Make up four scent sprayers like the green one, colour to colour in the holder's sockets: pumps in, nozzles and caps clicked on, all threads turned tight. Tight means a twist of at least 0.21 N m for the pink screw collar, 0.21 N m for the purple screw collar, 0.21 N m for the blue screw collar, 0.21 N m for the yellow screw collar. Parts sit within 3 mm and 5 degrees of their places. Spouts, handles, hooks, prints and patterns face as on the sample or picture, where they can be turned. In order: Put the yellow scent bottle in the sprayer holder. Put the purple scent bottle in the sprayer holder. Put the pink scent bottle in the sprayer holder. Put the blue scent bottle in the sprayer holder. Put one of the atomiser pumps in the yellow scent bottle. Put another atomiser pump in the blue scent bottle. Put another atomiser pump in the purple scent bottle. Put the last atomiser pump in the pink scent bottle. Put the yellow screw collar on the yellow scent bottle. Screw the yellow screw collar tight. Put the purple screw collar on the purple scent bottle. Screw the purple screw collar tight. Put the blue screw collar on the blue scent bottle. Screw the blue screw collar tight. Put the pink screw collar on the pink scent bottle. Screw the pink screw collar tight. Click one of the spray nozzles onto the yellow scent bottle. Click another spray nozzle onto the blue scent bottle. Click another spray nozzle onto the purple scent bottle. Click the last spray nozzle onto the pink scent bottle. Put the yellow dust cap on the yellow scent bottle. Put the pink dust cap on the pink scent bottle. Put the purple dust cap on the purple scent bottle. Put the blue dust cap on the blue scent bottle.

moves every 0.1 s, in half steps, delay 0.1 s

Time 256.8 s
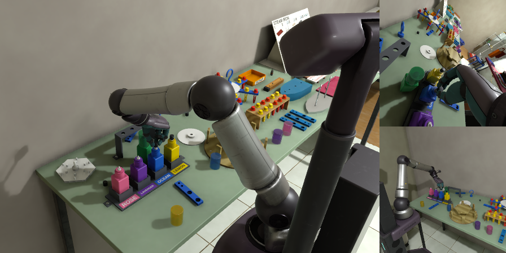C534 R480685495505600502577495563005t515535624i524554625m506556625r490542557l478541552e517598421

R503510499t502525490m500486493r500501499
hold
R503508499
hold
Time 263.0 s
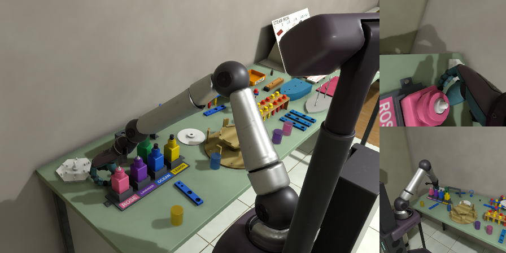C534 R438716478501600500400501504020t515529625i523565625m506564625r490540566l478539560e533608465

Rt500506499i500496500m500496500
hold
Rt500506500i500496500m500495500
Rt500504500i500496500m500495500
Rt500503500i500496500m500495500
Rt500501500i500496500m501500500
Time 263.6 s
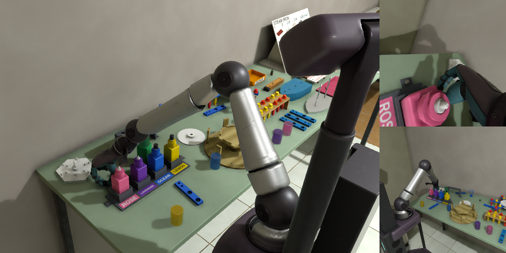C534 R438716478500600500400500504010t515534625i524559625m506559626r490540566l478539560e533608465

Rt500499500i500495500m500501500
Rt500501500i500499500m500499500
Rt501506498m499496498r500500499l501500499
Rt501508498m500496499r500500497l501500497
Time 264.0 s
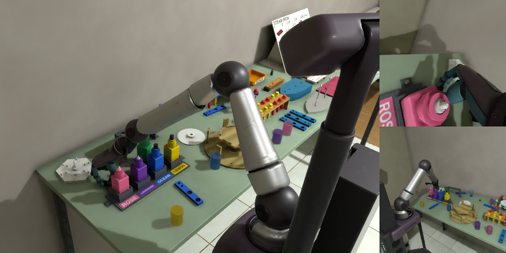C534 R438716478500600500400500504009t515534625i524558626m506559626r490540566l478539560e533608465

R502492501t501507498i500499499
R502478501i499497499r500500497
R502454501499502502500t500505499m500496499r500500497l500500498
R504428500499506502500
